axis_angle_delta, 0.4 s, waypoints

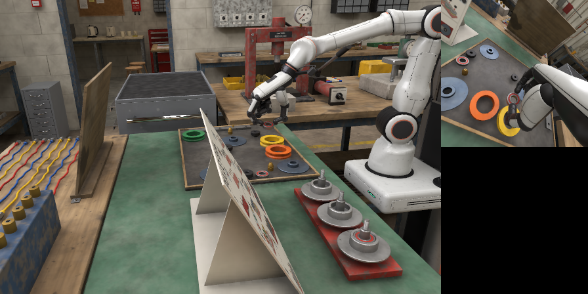R 521 -68 100, -1 1 -100, 100 -3 -1, 19, tips 24 39 155, 25 94 156, 9 64 89, -14 61 80, -31 59 72. Base. Camera 854 1090 501, -12 -92 -37, -99 14 -3

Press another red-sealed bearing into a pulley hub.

position: 1.3 -16.1 -3.6; rotation: -1.00 -0.03 0.01 0.5; gripper: 0.4; thumb: 0.1 0.8 -0.3; index: 0.1 -0.9 -0.3; middle: 0.0 0.0 0.0; ring: 0.0 0.0 0.0; little: 0.1 0.0 0.0
base: 0.0 0.0 0.0
